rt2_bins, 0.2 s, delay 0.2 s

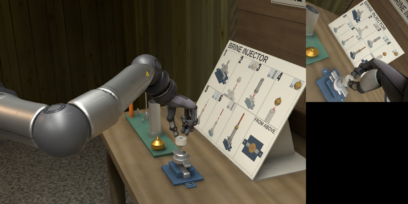R 474 -313 122, 0 0 -100, 99 -14 0, 13, tips 13 25 105, 20 50 106, 6 51 106, -8 34 56. Base. Camera -136 -1048 541, 55 77 -34, 80 -59 -4

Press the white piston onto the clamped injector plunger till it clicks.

0 128 128 125 128 128 128 244 128 129 127 128 127 128 128 128 128 128 128 128 128 128 128
